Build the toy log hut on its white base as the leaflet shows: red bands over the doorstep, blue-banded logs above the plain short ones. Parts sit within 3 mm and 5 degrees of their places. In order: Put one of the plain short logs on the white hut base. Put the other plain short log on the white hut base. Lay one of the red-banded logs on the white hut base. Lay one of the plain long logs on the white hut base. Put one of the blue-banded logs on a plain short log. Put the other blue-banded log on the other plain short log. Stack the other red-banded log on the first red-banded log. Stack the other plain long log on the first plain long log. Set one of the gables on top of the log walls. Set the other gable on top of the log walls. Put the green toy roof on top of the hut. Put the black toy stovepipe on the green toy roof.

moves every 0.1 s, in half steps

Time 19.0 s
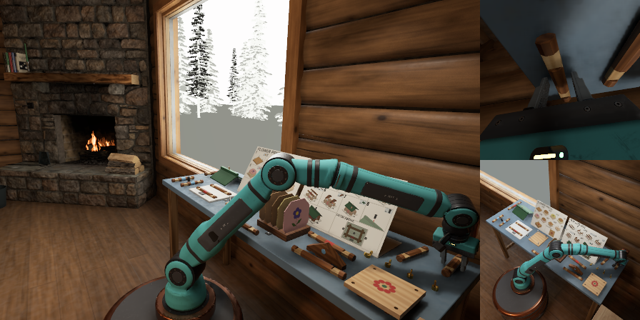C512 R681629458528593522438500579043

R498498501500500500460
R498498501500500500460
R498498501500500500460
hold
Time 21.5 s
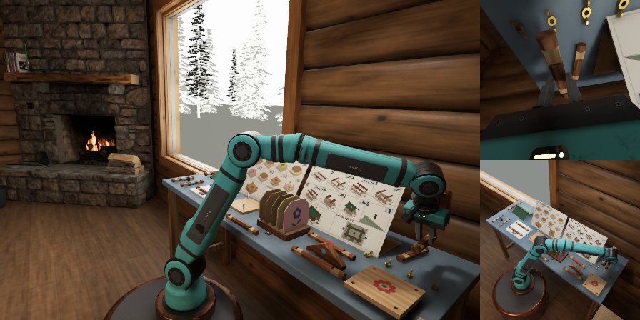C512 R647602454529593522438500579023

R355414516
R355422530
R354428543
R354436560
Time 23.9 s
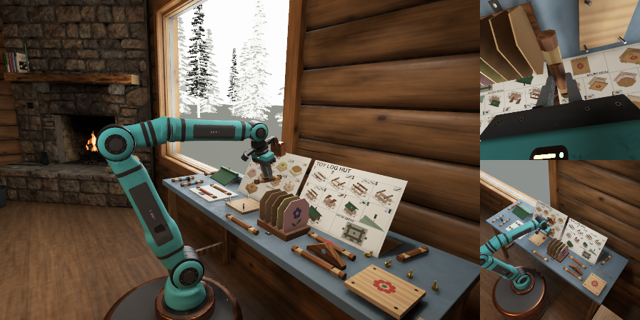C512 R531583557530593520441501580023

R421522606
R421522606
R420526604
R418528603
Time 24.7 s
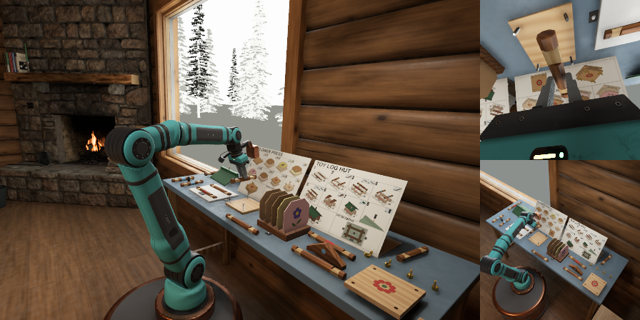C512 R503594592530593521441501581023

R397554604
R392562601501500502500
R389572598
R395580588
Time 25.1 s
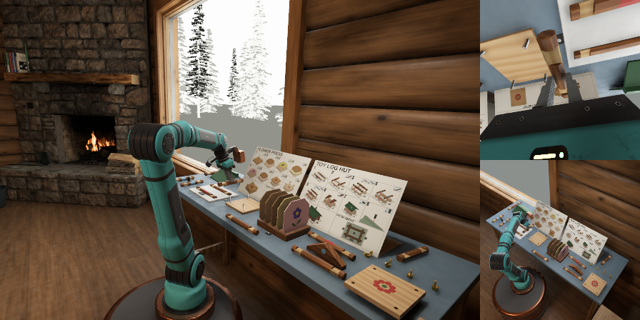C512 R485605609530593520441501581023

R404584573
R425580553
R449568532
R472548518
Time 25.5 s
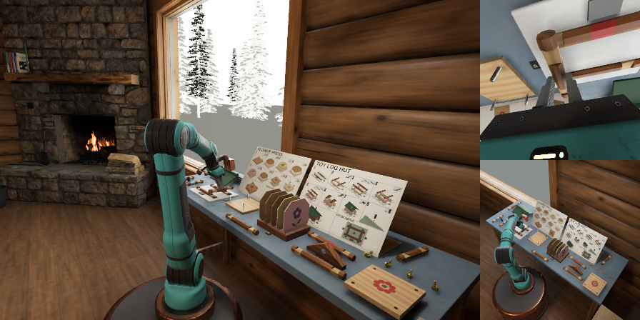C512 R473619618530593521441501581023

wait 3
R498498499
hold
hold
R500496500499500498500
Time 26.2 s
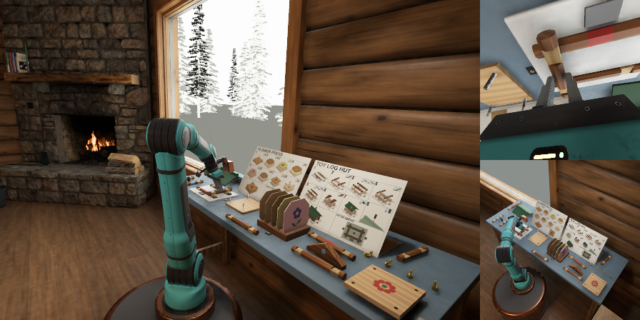C512 R472621619529593521441500581023

R502494499498500494500
R502498499
R499504498
R498510499
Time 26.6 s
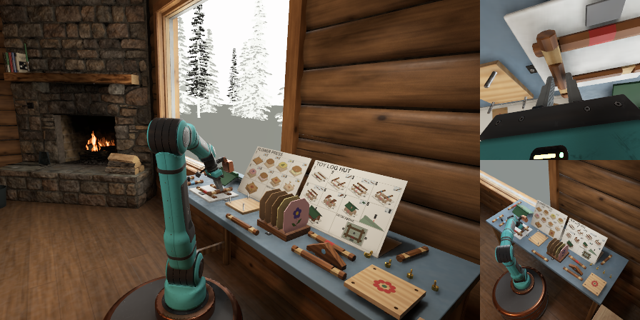C512 R472621619531593520441503581023

R498512499
R499512498
R499510498
R499506498
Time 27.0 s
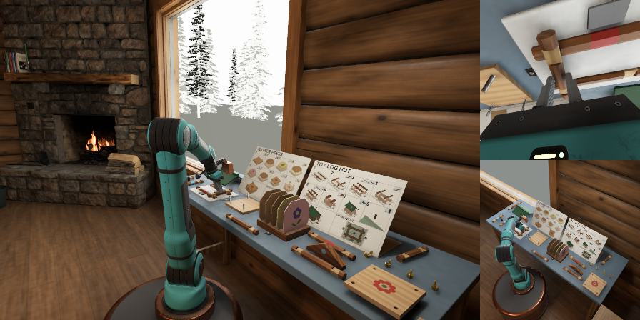C512 R472623619531593520441503581023

hold
hold
R500500500500500500513
hold
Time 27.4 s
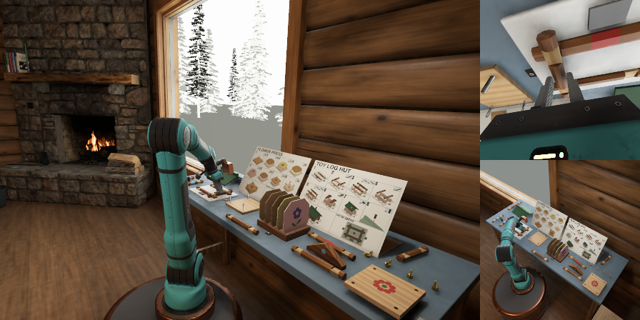C512 R472624619531593520441502581035

hold
hold
R499492496
R502472491
R512450482500500500508
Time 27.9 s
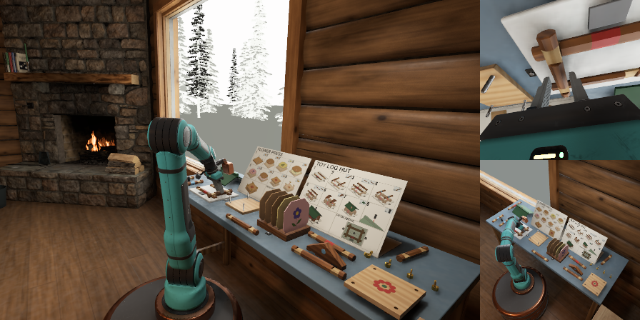C512 R472623619531593520441503581036

R543432466
R578430450
R605436437501502502500
R618442429
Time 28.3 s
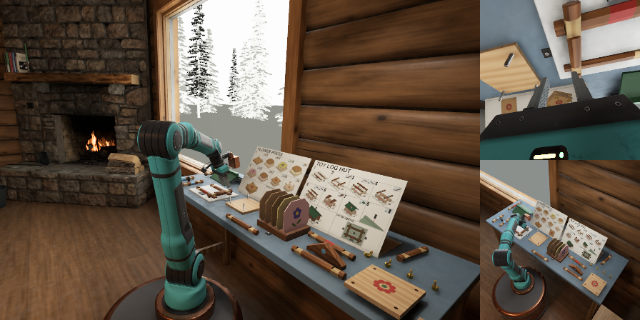C512 R483611611531593520441502581044

R623450426499502502500
R623452424499502502500
R622456422499504502500
R619458419
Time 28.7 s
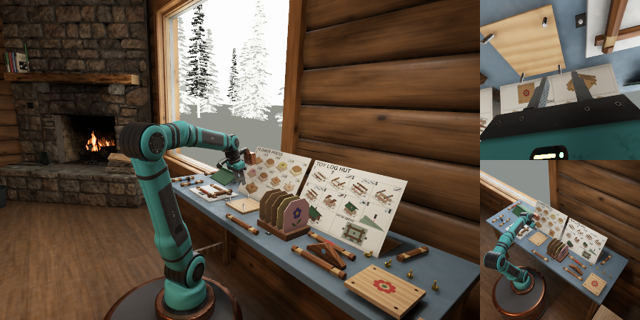C512 R504604599528594520442500581044

R618460415500504500500
R615462411499502502500
R615464409499504502500
R613464406499504502500
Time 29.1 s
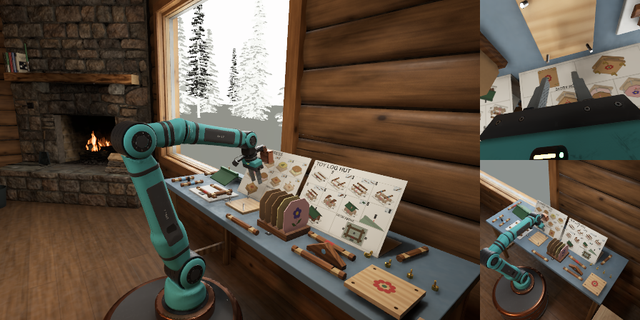C512 R524597584526594520443499582044

R612464402499504502500
R613464395499504502500
R613466389497504505500
R614466385
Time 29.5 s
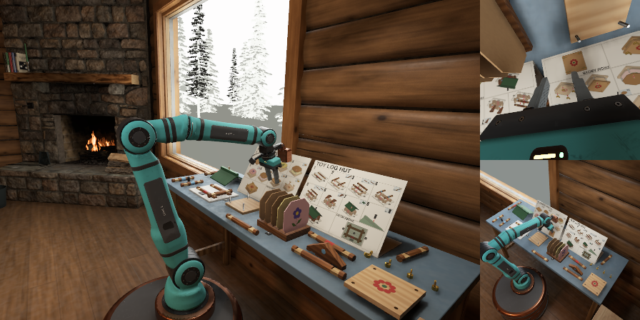C512 R543591567524595519445497583044

R615466380497504505500
R615466378497504505500
R613468375498504507500
R613470373500504506500
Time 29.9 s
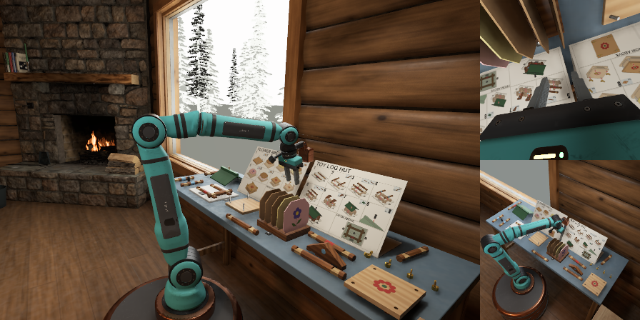C512 R562585547521596518446495584044

R612470371499504504500
R611472371497504505500
R611474371497504505500
R611478371498504507500
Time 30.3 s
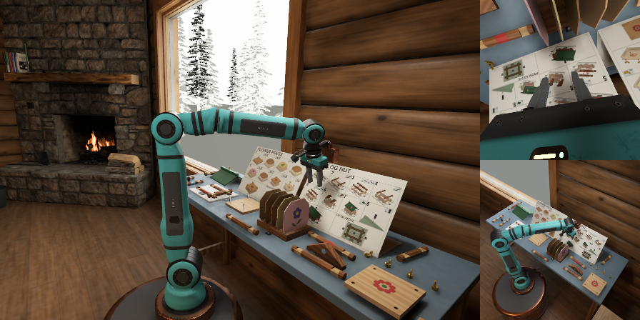C512 R581581525518597518448494585044

R611480371500504506500
R611482371498504507500
R612486371497504505500
R612490371497504505500
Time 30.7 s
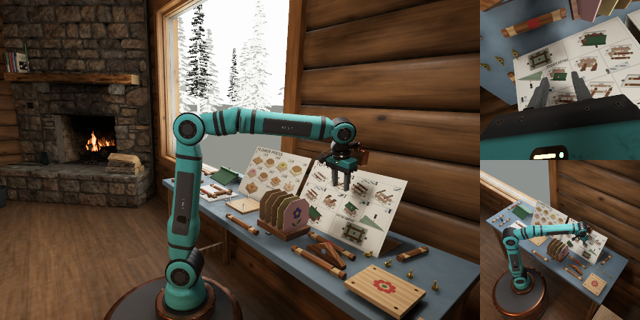C512 R600577503514597518451492586044

R613494373499504504500
R616500376499504504500
R619508379499504504500
R623522386499504504500
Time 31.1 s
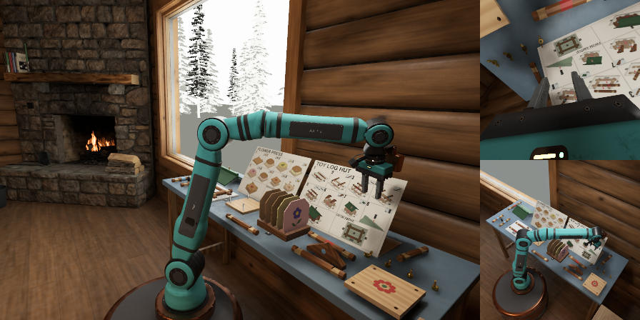C512 R620577481512598518453490588044

R625536396499504504500
R627558417499502504500
R627580439499502504500
R617604475499502504500
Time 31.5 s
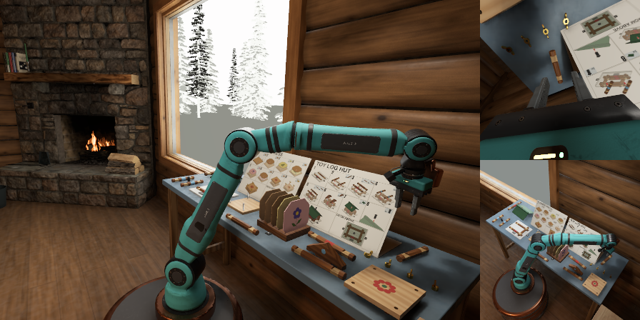C512 R641586466509598517454489588044

R603620506
R580622535501502502500
R559614550
R539592552500502500500
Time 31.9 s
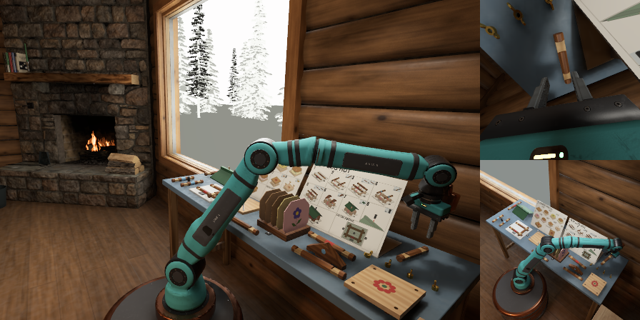C512 R657607469507598517456487589044

R524568545
R512540530
hold
R499504504
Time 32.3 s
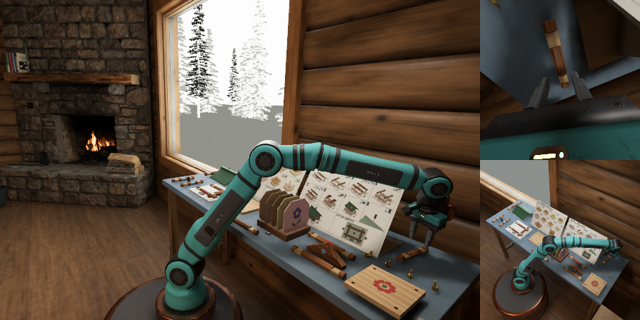C512 R661616475507598517456488589044

hold
hold
R499510502
R500526506
R501542510
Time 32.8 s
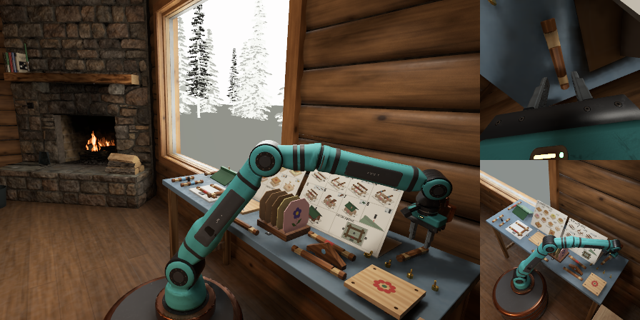C512 R661618475507598517456488589044

R501548512
R501548510
R500542508
R500530506
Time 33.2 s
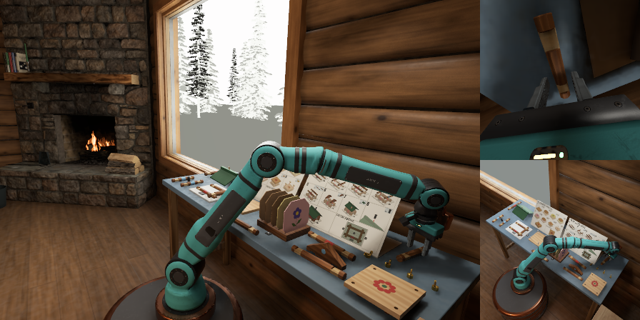C512 R662627477507598517456488589044

R499516504
R499506502
hold
R498498501500500500460
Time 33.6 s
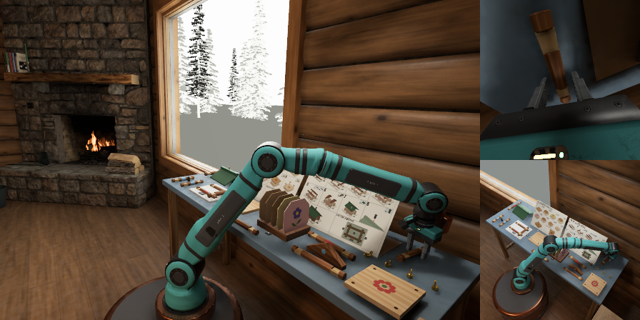C512 R662630477507598517456488589044

R498496499500500500460
R498496499500500500469
hold
hold
hold
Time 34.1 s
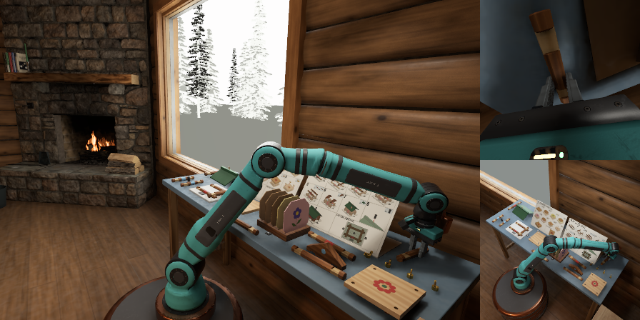C512 R662630477507598517456488589024

R497468488
R495436474
R485396452
R473374437500498500500
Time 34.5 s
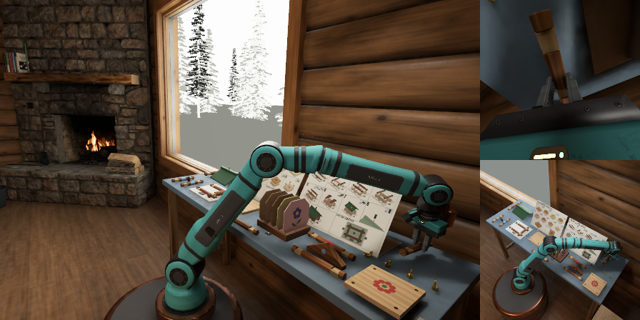C512 R661619472507598517456488589024

R452360430
R432360431
R408368450500498500500
R389378472
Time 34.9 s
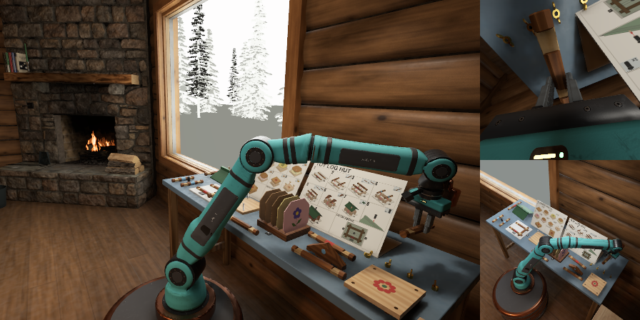C512 R649596462507598518455488588024

R372394503
R361410529498498501500
R358430558
R360446579500496500500
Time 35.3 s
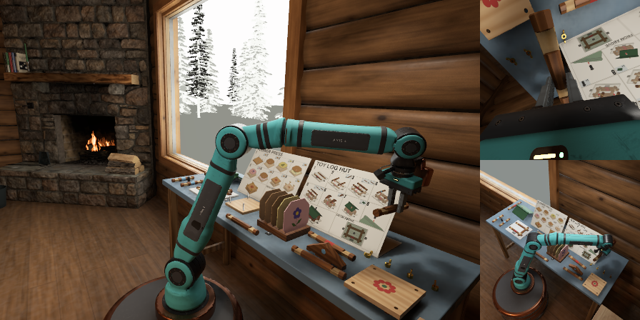C512 R626581467508598517454488588024

R364462596
R369472605501496502500
R373482615
R376488618501496502500
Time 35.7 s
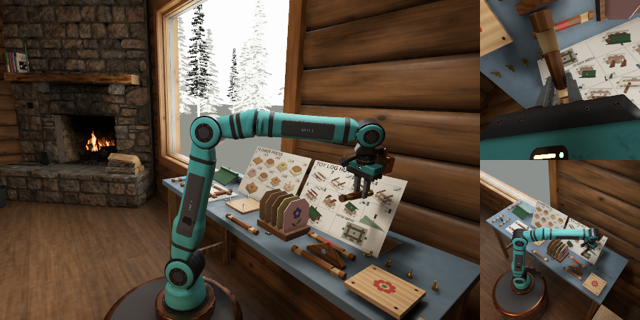C512 R604577486507598517452488587024

R377492622
R380496623502496499500
R383498627
R385502628
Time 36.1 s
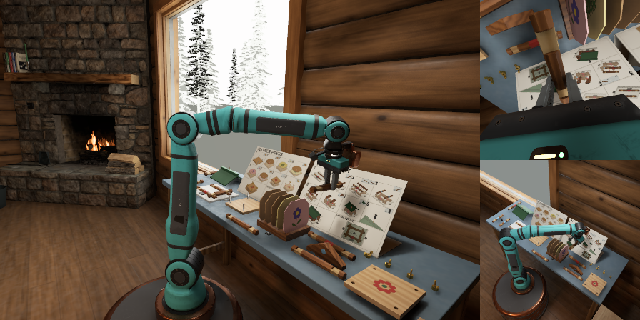C512 R584577507507598517451488586024

R388506629502496499500
R388508629
R390510631502496499500
R390510631
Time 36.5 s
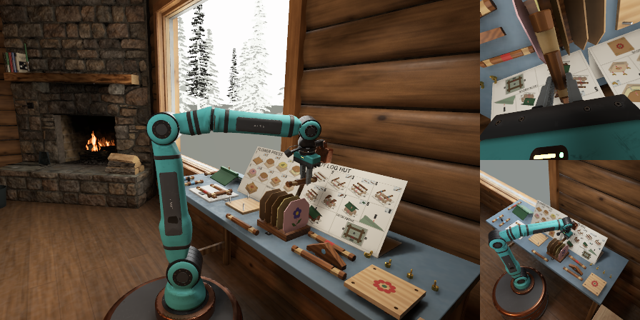C512 R566579529507598517449489585024

R390512633501496502500
R390514633
R392516632502496501500
R392518632
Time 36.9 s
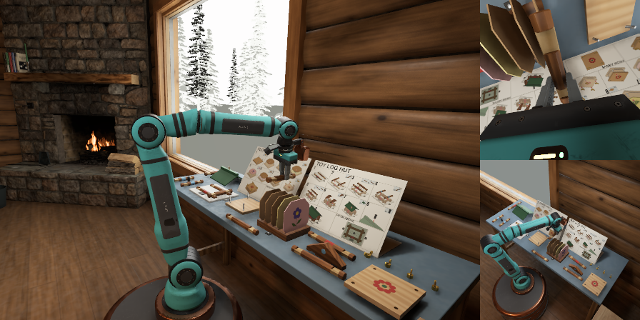C512 R547582552506598517447489584024

R392520632502496499500
R392522632502496499500
R392524632
R394524632504496501500
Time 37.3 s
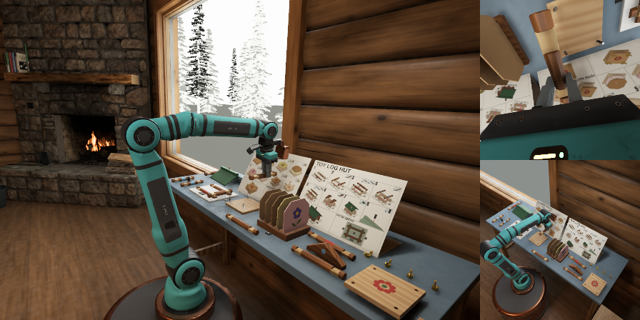C512 R529586574506598517446490583024

R394526632
R394526632502496501500
R392530632
R390532631
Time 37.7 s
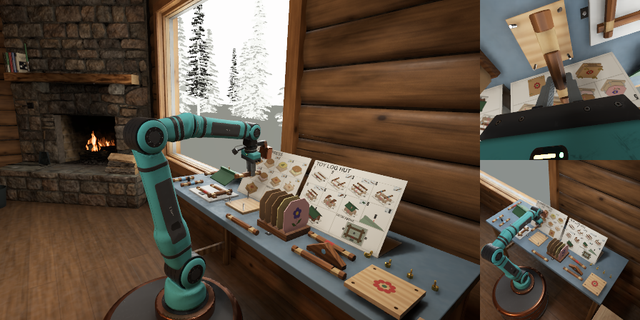C512 R512591597506598517444490582024

R389534629502498501500
R387536627
R386540624502496501500
R385544622
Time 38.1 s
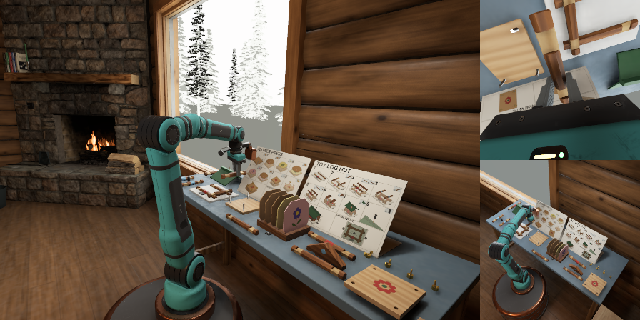C512 R493598618506598517443489582024

R384550618
R381554614502498501500
R380560609
R380564602
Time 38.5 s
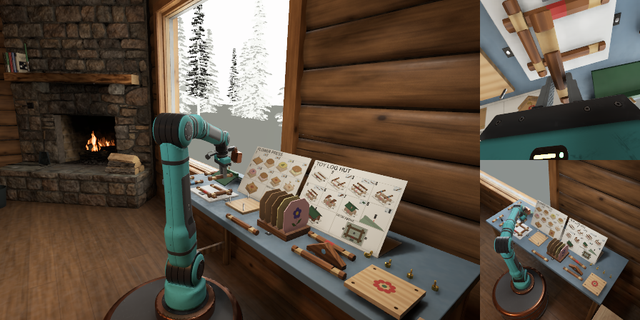C512 R473608637506598517442489581024

R387566590501498502500
R396564577
R418554559
R440542541
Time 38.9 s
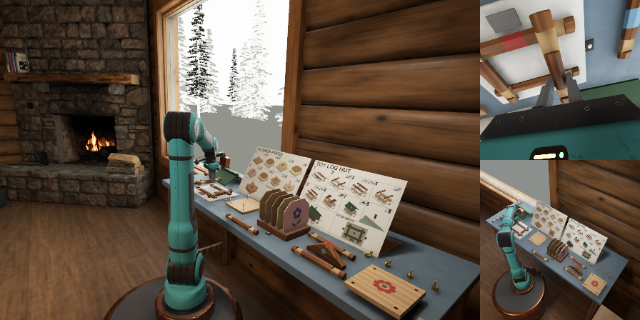C512 R457619650506598517442489581024

R467524523
R484510510502500501500
hold
hold
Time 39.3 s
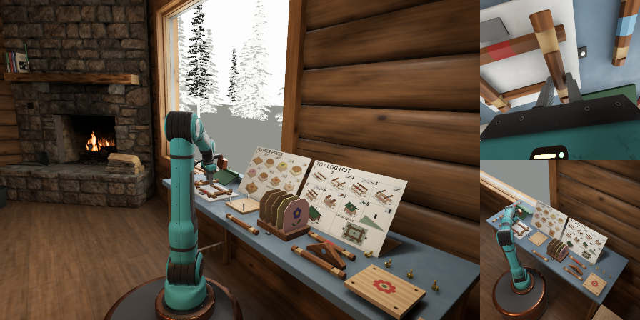C512 R454621652505598518442488580024

hold
hold
R501496498
R503496497
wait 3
R499498496
R499502496
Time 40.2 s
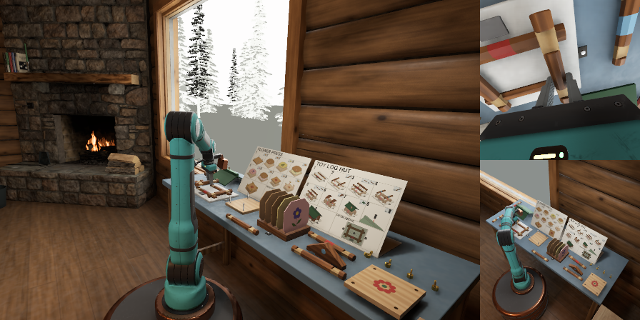C512 R454621652505598518442488580024

R499506496
R499510496
R499510498
R501510498
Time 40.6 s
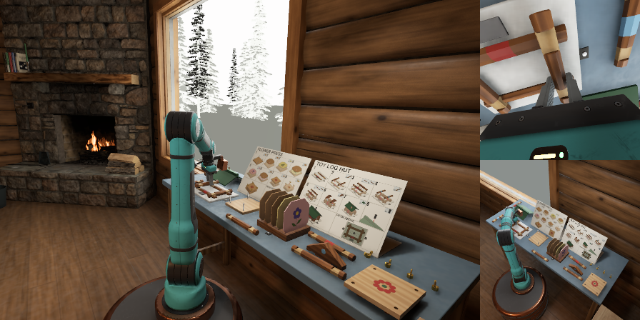C512 R454623652505598518442488580024

R501510498
R501512498
R499510498
R499510498
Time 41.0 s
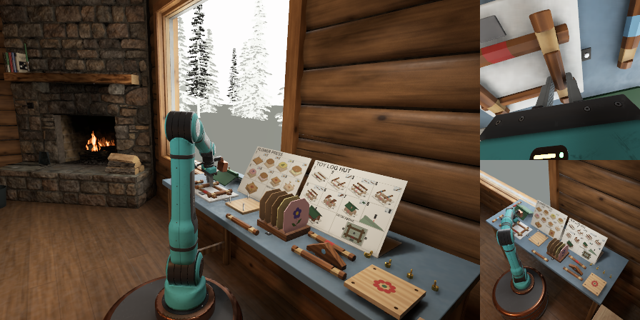C512 R454625652505598518442488580024

R499510498
hold
hold
R499500498500500500500
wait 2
